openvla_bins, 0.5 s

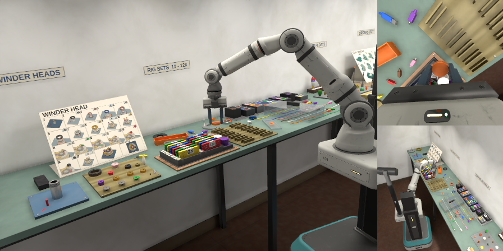R 135 -20 1479, 9 95 29, 99 -5 -13, 42. Base. Camera 509, -8 -95 -28

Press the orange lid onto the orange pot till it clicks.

108 157 109 130 143 132 78 128 128 128
